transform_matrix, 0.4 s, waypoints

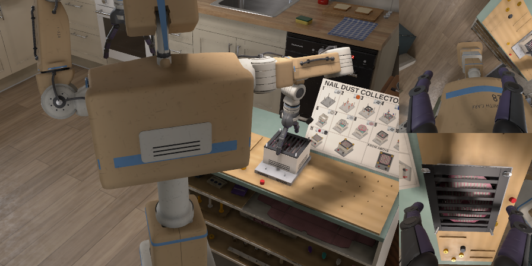R 259 -502 114, 0 0 -100, -69 72 0, 126, tips 0 -88 138, 0 87 139. L 275 72 559, 0 0 -100, 0 -100 0, 126, tips 0 75 146, 0 -74 147. Base. Camera -1074 140 1148, 81 -17 -56, -22 -97 -2
right matrix: -0.724 -0.689 -0.003 0.259 -0.689 0.724 0.000 -0.502 0.002 0.002 -1.000 0.114; gripper: 0.126; thumb: 0.000 -0.088 0.138; index: 0.000 0.087 0.139
left matrix: 1.000 0.000 -0.003 0.275 0.000 -1.000 0.002 0.072 -0.003 -0.002 -1.000 0.559; gripper: 0.126; thumb: 0.000 0.075 0.146; index: 0.000 -0.074 0.147
base: 0.000 0.000 0.000

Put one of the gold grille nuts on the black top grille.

right matrix: -0.724 -0.689 -0.003 0.260 -0.689 0.724 -0.001 -0.502 0.003 0.001 -1.000 0.121; thumb: 0.000 -0.087 0.139; index: 0.000 0.087 0.138
